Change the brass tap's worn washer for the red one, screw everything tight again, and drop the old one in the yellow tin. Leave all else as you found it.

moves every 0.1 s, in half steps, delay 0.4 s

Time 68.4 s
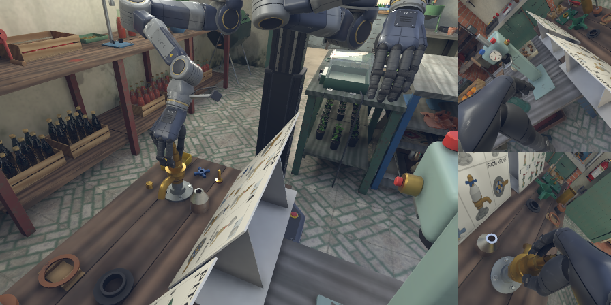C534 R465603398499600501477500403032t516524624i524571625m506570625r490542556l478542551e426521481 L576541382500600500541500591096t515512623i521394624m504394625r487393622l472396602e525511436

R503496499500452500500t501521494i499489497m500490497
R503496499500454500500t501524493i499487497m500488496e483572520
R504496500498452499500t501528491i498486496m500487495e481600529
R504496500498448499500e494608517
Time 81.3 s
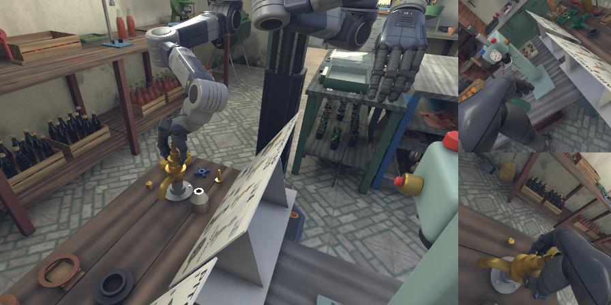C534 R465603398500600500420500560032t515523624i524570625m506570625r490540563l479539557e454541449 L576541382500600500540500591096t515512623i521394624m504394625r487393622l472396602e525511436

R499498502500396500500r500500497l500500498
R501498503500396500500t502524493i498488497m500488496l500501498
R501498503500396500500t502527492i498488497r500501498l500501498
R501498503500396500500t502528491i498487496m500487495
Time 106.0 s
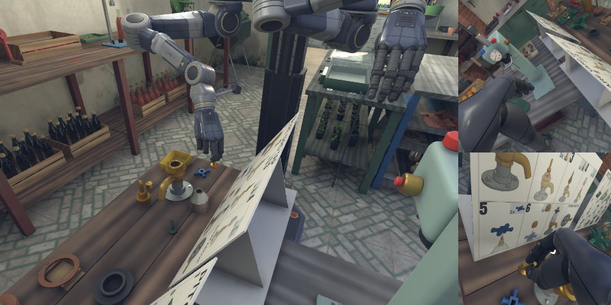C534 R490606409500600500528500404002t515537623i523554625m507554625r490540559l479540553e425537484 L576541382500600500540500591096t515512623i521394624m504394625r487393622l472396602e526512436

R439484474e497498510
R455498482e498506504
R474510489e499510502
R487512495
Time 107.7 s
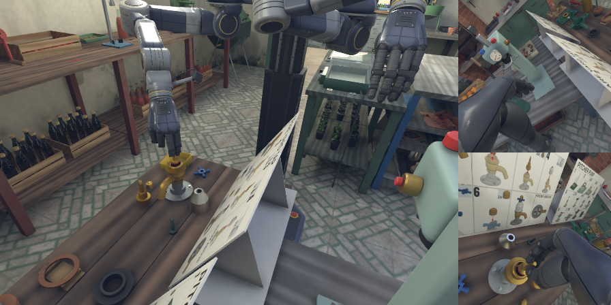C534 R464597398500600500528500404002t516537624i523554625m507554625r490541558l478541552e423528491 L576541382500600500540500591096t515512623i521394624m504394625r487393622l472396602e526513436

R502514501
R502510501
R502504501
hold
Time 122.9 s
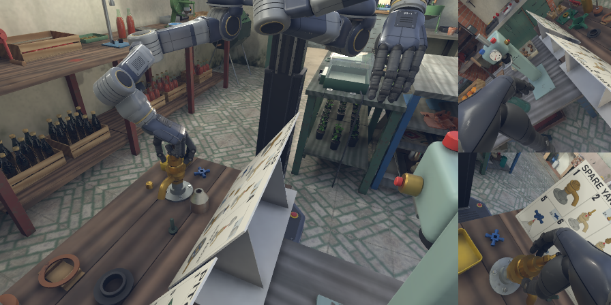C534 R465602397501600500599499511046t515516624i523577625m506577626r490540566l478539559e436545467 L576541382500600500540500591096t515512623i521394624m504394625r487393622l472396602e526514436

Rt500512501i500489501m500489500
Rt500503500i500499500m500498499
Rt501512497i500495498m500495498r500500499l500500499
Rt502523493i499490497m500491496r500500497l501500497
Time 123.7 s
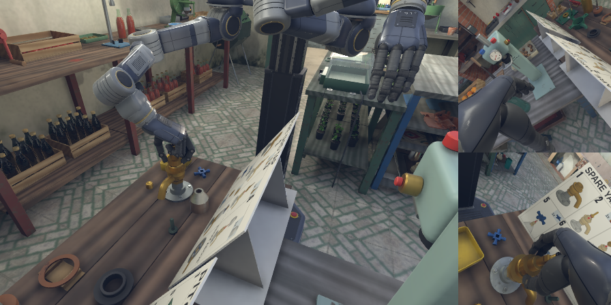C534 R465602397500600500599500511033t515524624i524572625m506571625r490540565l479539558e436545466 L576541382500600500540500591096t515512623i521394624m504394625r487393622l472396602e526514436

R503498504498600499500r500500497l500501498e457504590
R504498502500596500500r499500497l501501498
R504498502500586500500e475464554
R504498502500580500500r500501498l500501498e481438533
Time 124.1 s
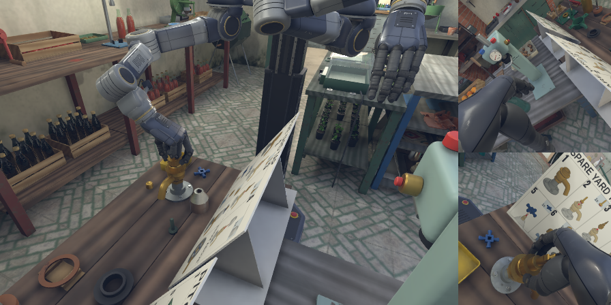C534 R465602398499600501596501471031t515524624i524571625m506570625r491540561l479539555e429547477 L576541382500600500540500591096t515512623i521394624m504394625r487393622l472396602e526514436

R504498502499574502500
R504498502499566502500e496458503 Le500502500
R504498502500562500500t504528491r499501499l500501499
R504498502500564500500e504490484
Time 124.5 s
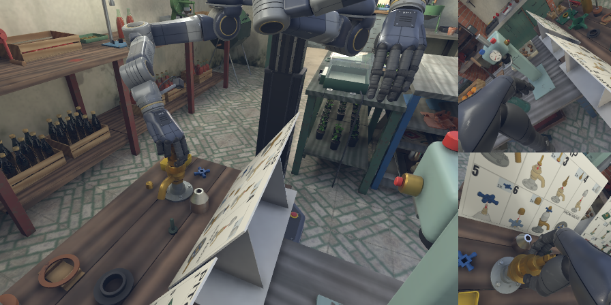C534 R464602398500600501562501422031t514524624i524570625m506570625r490540558l479540553e424543489 L576541382500600500540500591096t515512623i521394624m504394625r487393622l472396602e526514436

R504500502501566503500
R504500502501568503500t505528491r500501499l500500499e511508465 Le498502499
R503500499502578501500
R503500499502592501500e528522431
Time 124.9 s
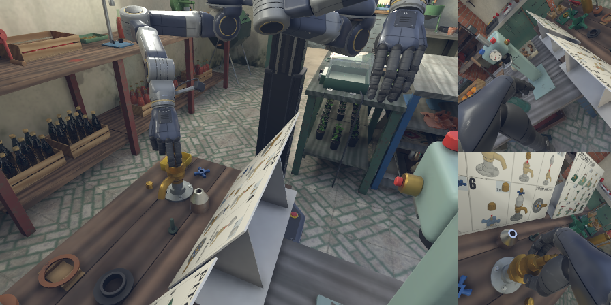C534 R465602398500600500517500401031t514524624i524571625m506570625r490541557l478542552e423532491 L576541382500600500540500591096t515512623i521394624m504394625r487393622l472396602e526514436

R503500499501600503500e542518413
R503500499501602503500
R503500499501604503500e558524413
R500500500503604504500
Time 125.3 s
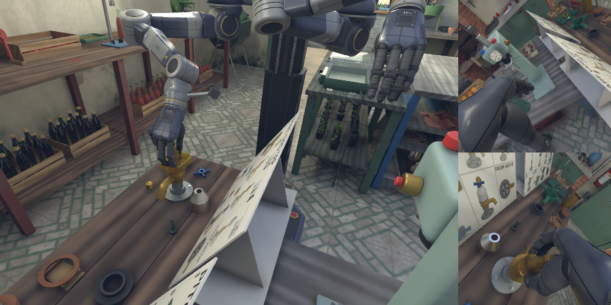C534 R465602398501600500461501408031t514524624i524570625m506570625r490542556l478542551e425534484 L576541382500600500540500591096t515512623i521394624m504394625r487393622l472396602e526514436

R500500500503602504500e567526426
R500500500504602502500e566500432
R501500503502602501500e563464438
R499500502502600501500t506528491m500487496r500501500e561452446
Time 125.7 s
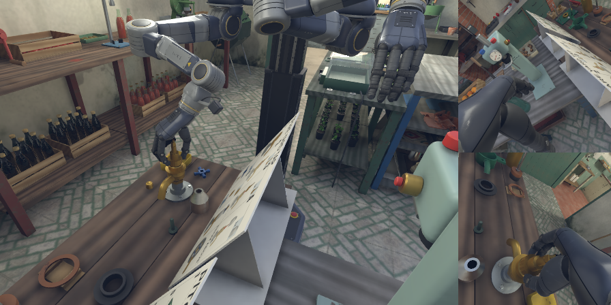C534 R465602398501600499408500461031t514524624i524570625m506570625r490542556l478542551e434539467 L576541382500600500540500591096t515512623i521394624m504394625r487393622l472396602e526514436

R500500500502572501500e549466462
R500498500502532501500
hold
R499500502500500500500
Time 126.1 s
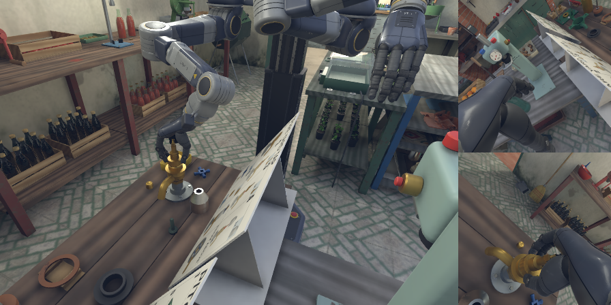C534 R465602398500600500410500544031t514524624i524570625m506570625r490542556l478542551e451535450 L576541382500600500540500591096t515512623i521394624m504394625r487393622l472396602e526514436

hold
Rt505526492i498488497m499488496
R500500500500502500500t502512498i499494499m500495499
R500500500500504500500t500499500i500501500m501500500
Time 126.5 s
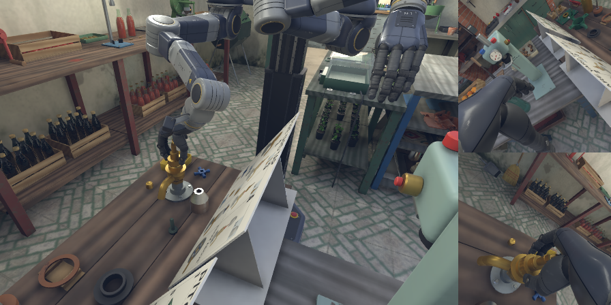C534 R465602398500600500417500556031t515524624i524570625m506570625r490543556l478542551e454533448 L576541382500600500540500591096t515512623i521394624m504394625r487393622l472396602e526514436

R499500502500500500500t500498500i500502500m501502500
R500500500500490500500t500497500i500503500m500503500
R500498500500460500500t500497500i500504500m500504500
R501498503500424500500t500495500i500504500m500505500r500499502l500499501e468472524
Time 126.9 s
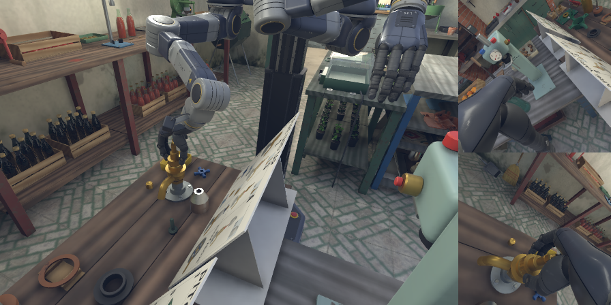C534 R465602398500600500418500557032t515523624i524571625m506570625r490543556l478542551e453533448 L576541382500600500540500591096t515512623i521394624m504394625r487393622l472396602e526514436

R500498504500404500500i500502500r500500504l501498505
R500496504500400500500t501498500m500502500r500499504l500499504
R501496503500402500500r500498506l501498504e450470551
R502500501500402500500r500498505l501499505e451466556
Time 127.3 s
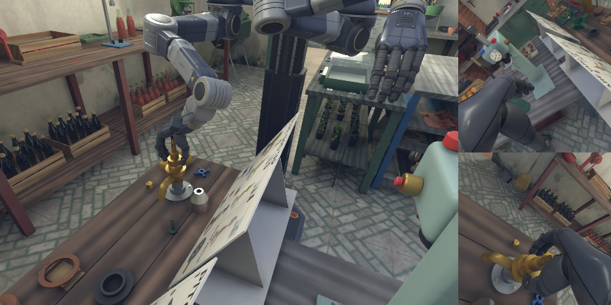C534 R465603397500600500408500538040t515520624i524575625m506574625r490543556l478542551e452533449 L576541382500600500540500591096t515512623i521394624m504394625r487393622l472396602e526514436

R502500501500400500500r500499504l501499504
R501498503498400499500i499501500l500500502e451476574
R501498503499402497500r500500502l500500501
R501498503499402497500e463484573
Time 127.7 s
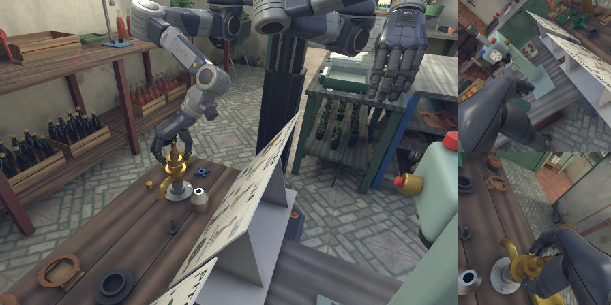C534 R465602398500600500407500464045t515517624i524576625m506577625r490541562l478539556e441525459 L576541382500600500540500591096t515512623i521394624m504394625r487393622l472396602e526514436

R500496500498416499500
R500498500498436499500e494468529
R501498498499446497500
R501496498498450499500
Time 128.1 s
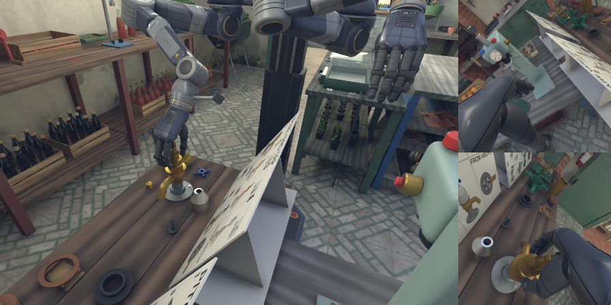C534 R465603398500600501457501409045t515517624i523577625m506577625r490540565l479539559e430520475 L576541382500600500540500591096t515512623i521394624m504394625r487393622l472396602e526514436

R499496497498452499500
R500498500500452500500e479554523
R502498501500452500500e474592529
R501500503500452500500e480608526
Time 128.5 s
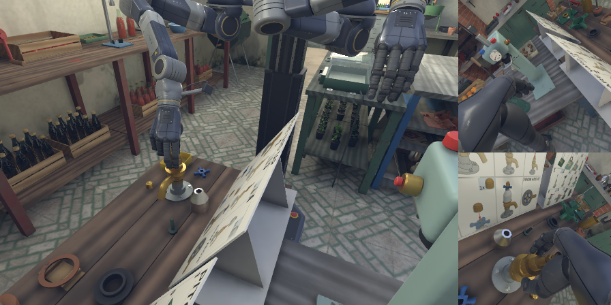C534 R465603398500600501506501400045t515517624i523577625m506577625r490540566l479539559e428514483 L576541382500600500540500591096t515512623i521394624m504394625r487393622l472396602e526514436

R502498501499442502500e495616511
R502498501499430502500e511618492
R502500501500420500500
R504502502500410500500
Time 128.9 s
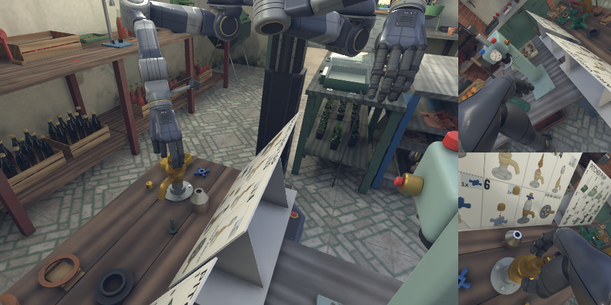C534 R465602398500600501541501409045t515517624i523577625m506577625r490540566l479539559e424524488 L576541382500600500540500591096t515512623i521394624m504394625r487393622l472396602e526514436

R504500502500402500500
R502498501500400500500e548492405
R502498501499410502500
R502496501499446502500
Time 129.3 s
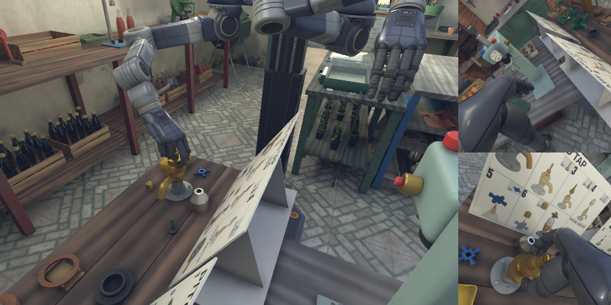C534 R465602398500600500587500451045t515517624i523577625m506577625r490540566l479539559e427548483 L576541382500600500540500591096t515512623i521394624m504394625r487393622l472396602e526514436

hold
hold
R501500503
hold
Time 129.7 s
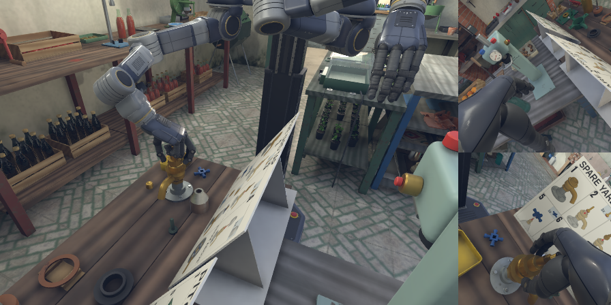C534 R465602397501600500600499508045t515517624i523577625m506577625r490540566l479539559e435547469 L576541382500600500540500591096t515512623i521394624m504394625r487393622l472396602e526514436

hold
hold
R502500501500498500500
hold
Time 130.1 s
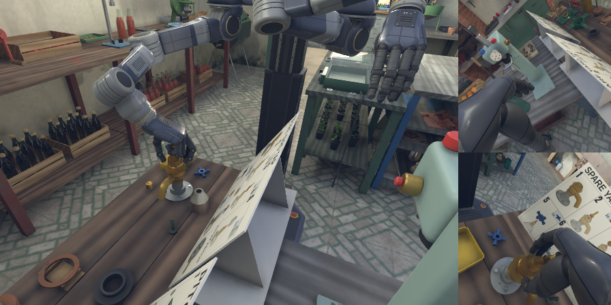C534 R465602398500600500599500511045t515517624i523577625m506577625r490540566l479539559e436546467 L576541382500600500540500591096t515512623i521394624m504394625r487393622l472396602e526514436

hold
Rt500501500m500499500
Rt500509500i500492500m500491500
Rt500503500i500499500m500499500
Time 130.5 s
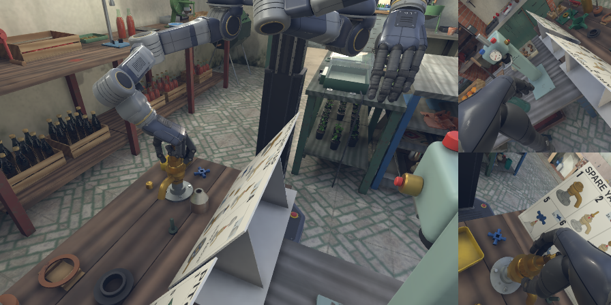C534 R465603397500600500599500512045t515517624i523577625m506577625r490540566l479539559e436546466 L576541382500600500540500591096t515512623i521394624m504394625r487393622l472396602e526514436

Rt500512498i500494500m500495499r500500498l500500499
Rt500499500i500496500m500499500r500499500l500500501
Ri500496500m499500500
Rt500506499m500497499l501500500
Rt501519495i499494498m500492497r500501498l501500498
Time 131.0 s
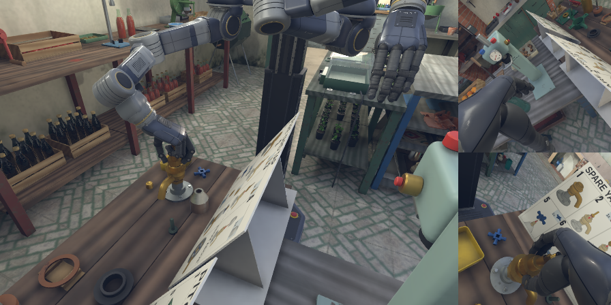C534 R465603397500600500599500512037t515521624i523573625m507573625r490540566l479539559e436546466 L576541382500600500540500591096t515512623i521394624m504394625r487393622l472396602e526514436

Rt502526493i499490498m500489497r500500497
R504498502499528502500r500500497l501500497
R504498502499568502500t502524493i499488497m499489497r500500497e459506562
R503498504500594500500t502526492m499488496r500500497l501500497
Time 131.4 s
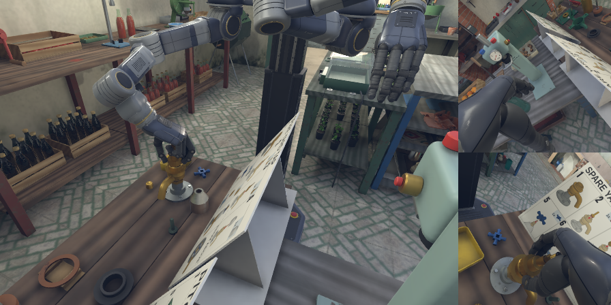C534 R465603397500600500599500512035t515521624i523571625m506571625r490540566l479539560e436546466 L576541382500600500540500591096t515512623i521394624m504394625r487393622l472396602e526514436

R503498504500600500500t502527492r500500497e458502587
R504498502500594500500t503528491i498488497r500500497l500500498
R502498501498586499500t504528491r500500497l500500498e476474551
R503498499498580499500
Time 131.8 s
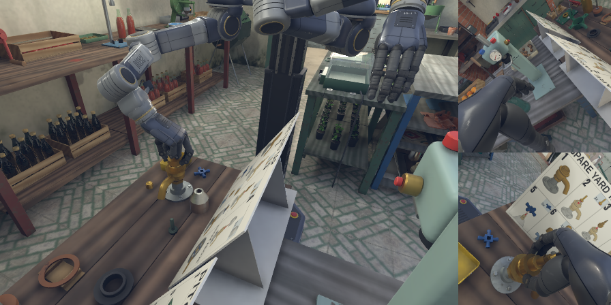C534 R465603398499600500595501469032t515523624i524570625m506570625r490540562l480539556e429548478 L576541382500600500540500591096t515512623i521394624m504394625r487393622l472396602e526514436

R504498500500572500500t505528491r499501498l500501498
R504498500500568500500e496464504
R504498500500566500500
R504500500500568500500
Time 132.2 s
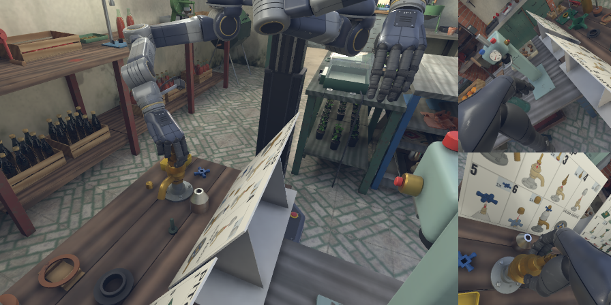C534 R465603398500600500561500421032t514524624i524570625m505570625r491539559l479539554e424545489 L576541382500600500540500591096t515512623i521394624m504394625r487393622l472396602e526514436

R504500500502570501500t505528491r500502499l500501499
R503498499500572500500
R503500499500584500500e521520446
R503500499502596501500
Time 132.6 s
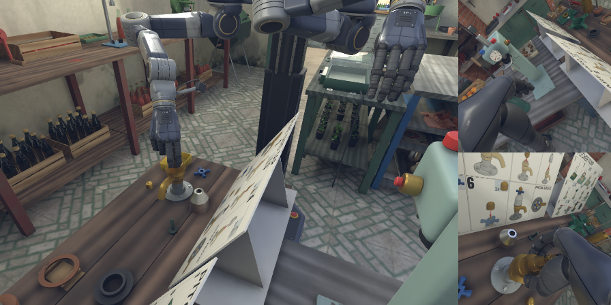C534 R465603398500600500508500400032t514524624i524570625m505570625r490540557l479540552e423536490 L576541382500600500540500591096t515512623i521394624m504394625r487393622l472396602e526513436

R503500499502602501500t506528491r500501499l500501499e545522411
R503500499502604501500
R503500499501604503500e560520414
R501500498504602502500
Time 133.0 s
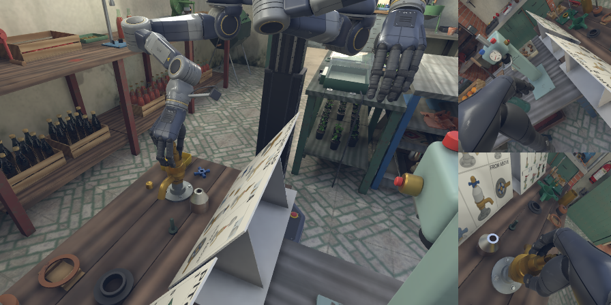C534 R465603398501600500456500410032t514524624i524570625m505570625r490542556l478541551e425539484 L576541382500600500540500591096t515512623i521394624m504394625r487393622l472396602e526514436

R500500500504602502500e566510428
R501502503504604502500e564476432
R501502503502604501500e561450437
R500500500502596501500e558452448
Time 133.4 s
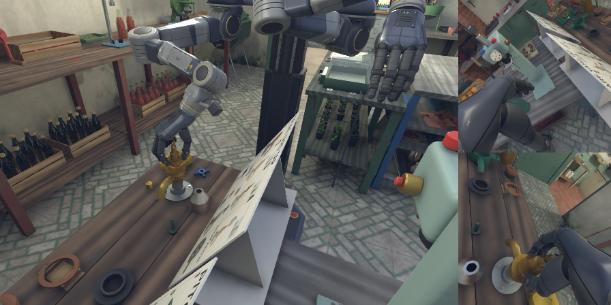C534 R465603398500600499406500466032t514523624i523570625m505570625r490543556l478542550e436544467 L576541382500600500540500591096t515512623i521394624m504394625r487393622l472396602e526514436

R500498500503560499500e538472470
R501498503501522498500
hold
hold
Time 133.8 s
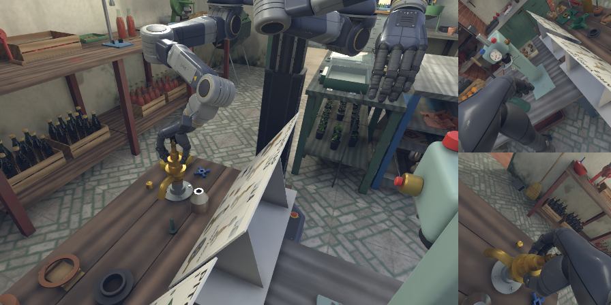C534 R465603397499600500412499548032t514524624i523570625m505570624r490543556l478542550e452537450 L576541382500600500540500591096t515512623i521394624m504394625r487393622l472396602e526514436

R499500502503504499500t505521494i499490497m501491497
Rt502507498i500497499m500497499e506490496
R501500503500498500500t500499500i500501500m500501500
R501500503500484500500t500498500i500502500m499502500e497482501
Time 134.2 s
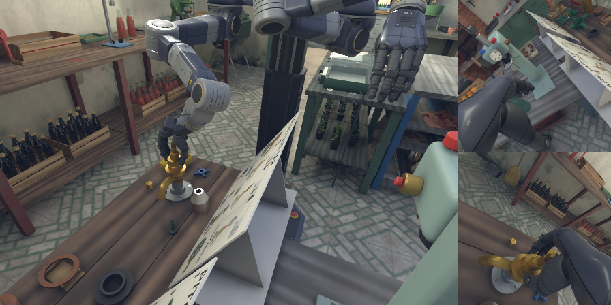C534 R465603398500600499417500556032t514524624i523571625m505571625r490543556l478542550e453536449 L576541382500600500540500591096t515512623i521394624m504394625r487393622l472396602e526514436

R499498502501450498500t500497500i500503500m500503500
R499498502503418499500t500496500i500504500m500504500e463470528
R503498504502404501500t500495500m501504500r500500503l500498504
R502498505500400500500m501502500r500499503l500499503
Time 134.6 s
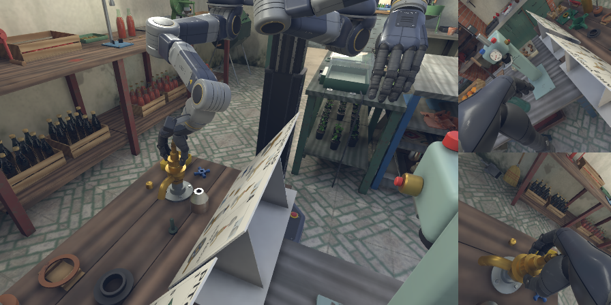C534 R465603397499600499416500555035t514522624i524572625m505572625r490543556l478542550e453535448 L576541382500600500540500591096t515512623i521394624m504394625r487393622l472396602e526514436

R501498503501400498500t501498500r500498507l501498506
R501498503500402500500r500499503l501499502e446476562
R502498501498402499500t501501500l501498503
R502500501499400497500r500500502l501499503e449478578
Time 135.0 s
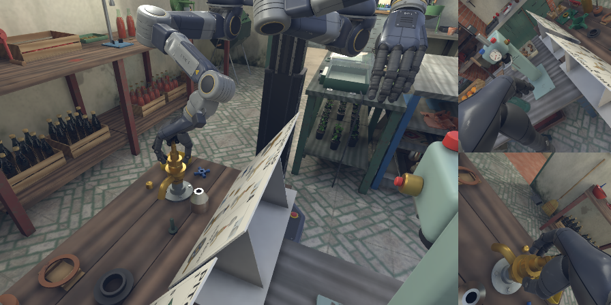C534 R465603397499600500401499486045t514517624i524576625m506577625r490542558l478541553e443527457 L576541382500600500540500591096t515512623i521394624m504394625r487393622l472396602e526514436

R501498503499400497500
R501498503498404499500e466480570
R502498501498420499500r500500502l500500501
R500498500498438499500
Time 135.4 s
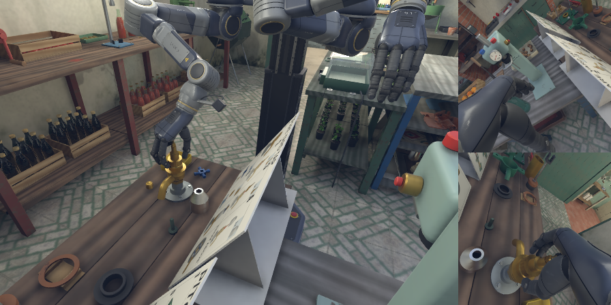C534 R465603397500600501438500421044t515517624i524576625m506577625r490541562l479539557e432522472 L576541382500600500540500591096t515512623i521394624m504394625r487393622l472396602e526514436

R498498499501446498500r500500502
R500498500500448500500r500499501e497492510
R501496498498450499500r500499501
R501498498498450499500e481566524
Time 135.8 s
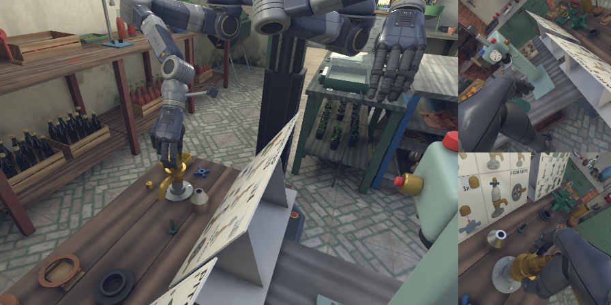C534 R465603398499600500496500400044t515517624i524576625m506577625r490541565l479538559e427518483 L576541382500600500540500591096t515512623i521394624m504394625r487393622l472396602e526514436

R500498500500450500500e481602524
R502498501500444500500e490614520
R504498502500432500500e508622497
R503500504499422502500e523608473
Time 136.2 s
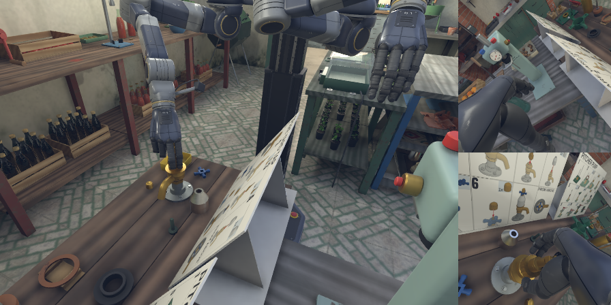C534 R465603397500600500533500406044t515517624i524576625m506577625r490540566l479538559e424522487 L576541382500600500540500591096t515512623i521394624m504394625r487393622l472396602e526514436

R501500503499414502500
R502500501500406500500
R504500500500400500500e544490404
R504498502499400502500
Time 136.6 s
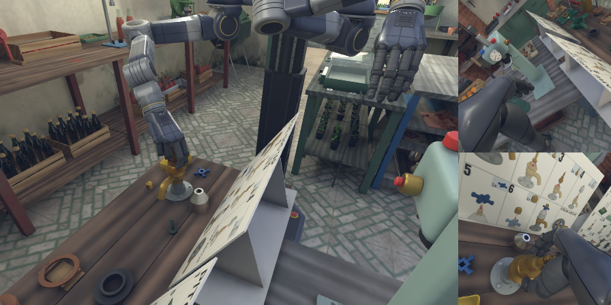C534 R465603398500600500574500433044t515517624i524576625m506577625r490540566l479538559e425547487 L576541382500600500540500591096t515512623i521394624m504394625r487393622l472396602e526514436

R502496501499434502500
R502498501502474501500
hold
R501498503499500502500
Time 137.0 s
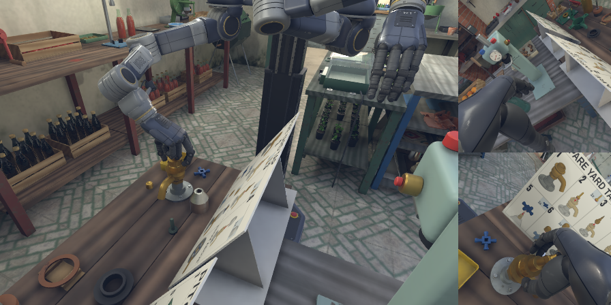C534 R465603398500600500600500491044t515517624i524576625m506577625r490540566l479538559e431549475 L576541382500600500540500591096t515512623i521394624m504394625r487393622l472396602e526514436

hold
hold
Rt500502500i500498500m500498500
Rt500510500i500490500m500490500
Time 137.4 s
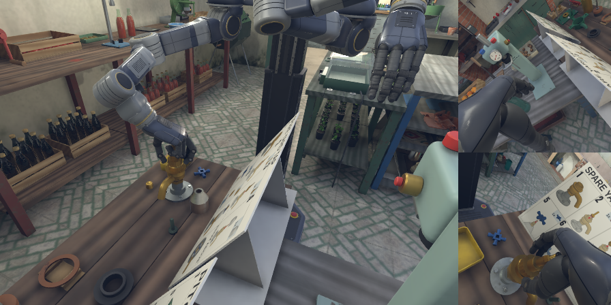C534 R465603398500600500599499511044t515517624i524576625m506577625r490540566l479538559e437547466 L576541382500600500540500591096t515512623i521394624m504394625r487393622l472396602e526514436

Rt500505500i500498500m500498500l500501500
Rt501514498i499495499m500495499r500501498l500501498
Rt502523494i499491498m500493497r500500497l501500497
Rt502526492i499488497m500490496l501500497
R504498502500502500500t503527492i499486497m500488497r500500497
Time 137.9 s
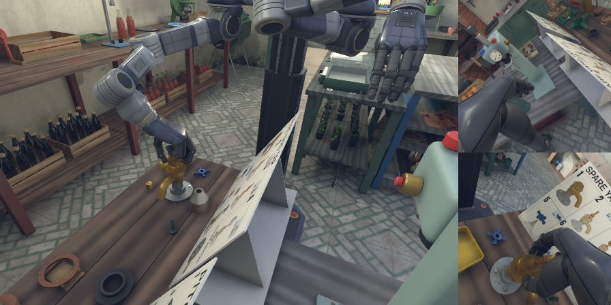C534 R465603397500600500599500511035t515521624i524571625m506571625r490540566l479538559e436547466 L576541382500600500540500591096t515512623i521394624m504394625r487393622l472396602e526514436

R504498502500534500500i498485497m500488497r500500497l500500498
R503498504499574502500l500500498e458512570
R503498504499596502500t503527491r500500497l500501498
R503500504500600500500i498487496m499489496l500501498e461504586
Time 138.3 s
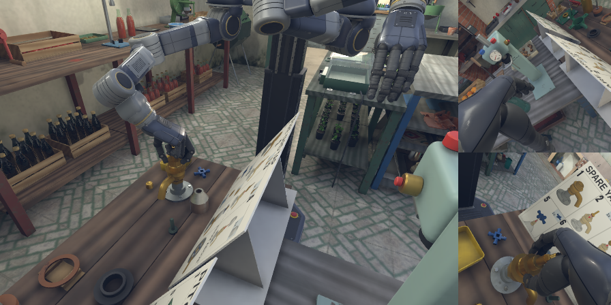C534 R465603397500600500599500511032t515524624i524571625m506571624r491540563l479539556e436547466 L576541382500600500540500591096t515512623i521394624m504394625r487393622l472396602e526514436

R504500502499594497500
R504498502500586500500t505528491r499501498l500501498e477474549
R504498500500580500500
R504498500500574500500
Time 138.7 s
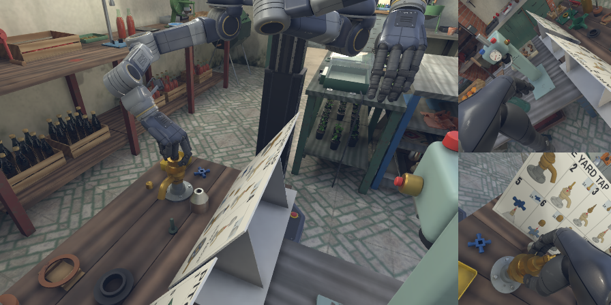C534 R465603398499600500590501456032t514523624i524570625m507570625r491540560l479540554e429549479 L576541382500600500540500591096t515512623i521394624m504394625r487393622l472396602e526514436

R504500502500570500500i499487497r500501499l500501499e496478504
R504500502499568502500
R504500500501570503500
R504500500502572501500r500501499
